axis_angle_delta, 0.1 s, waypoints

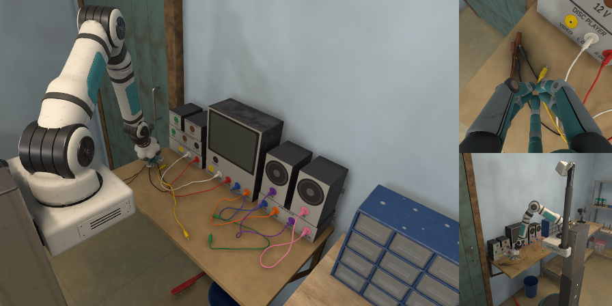R 504 337 73, 40 22 -89, -20 -92 -33, 12, tips 0 -14 146, 13 -4 145, 8 11 145, -8 11 145, -13 -4 146. Base. Camera -96 -623 853, 63 55 -55, 69 -72 7

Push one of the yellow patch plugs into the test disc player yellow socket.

position: -0.7 -0.3 -0.3; rotation: -0.48 -0.86 0.18 3.9; gripper: 1.6; thumb: 0.0 -0.2 0.1; index: 0.2 -0.1 0.1; middle: 0.2 0.2 0.1; ring: -0.1 0.2 0.1; little: -0.2 0.0 0.1
base: 0.0 0.0 0.0
